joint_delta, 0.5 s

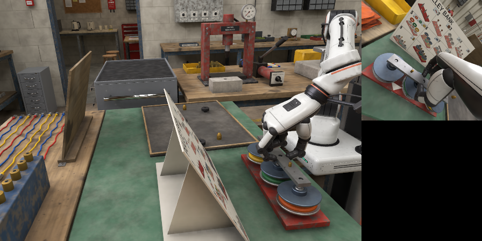R joints -57 14 92 -59 74 50, 485 436 89, -1 -11 -99, 100 -2 -1, 13, tips 24 43 154, 25 90 155, 9 64 89, -14 61 79, -31 59 72. Torso joints 347. Base. Camera 854 1090 501, -12 -92 -37, -99 14 -3

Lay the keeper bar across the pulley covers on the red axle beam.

R499505514499483520487t501517492i503483492m500499500r499500500l501500501 B500500500
